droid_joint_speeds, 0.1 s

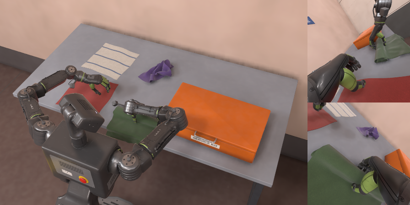R joints 93 19 -110 104 50 -70 95, 499 -11 15, -1 1 -100, 100 4 -1, 48, tips 15 16 124, 21 78 126, 4 79 124, -13 78 121, -28 84 109. L joints 72 57 -79 74 142 -54 -72, 553 238 70, 9 -42 -90, -39 82 -42, 41, tips 15 -19 124, 21 -75 125, 4 -74 125, -12 -75 122, -28 -77 109. Torso joints 336. Base. Camera -629 -660 1562, 61 29 -74, 41 -91 -2

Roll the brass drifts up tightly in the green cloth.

[0.02, 0.00, 0.01, 0.01, 0.02, -0.01, -0.01, 0.66, 0.000, 0.000, 0.000, 0.000, 0.000, 0.000, 0.000, 0.000, 0.000, 0.000, 0.000, 0.000, 0.000, -0.018, 0.000, 0.00, 0.00, 0.00, 0.00, 0.00, 0.00, 0.00, 0.57, 0.000, 0.000, 0.000, 0.000, 0.000, 0.000, 0.000, 0.000, 0.000, 0.000, 0.000, 0.000, 0.000, 0.000, 0.000, 0.000, 0.000, 0.000, 0.00]
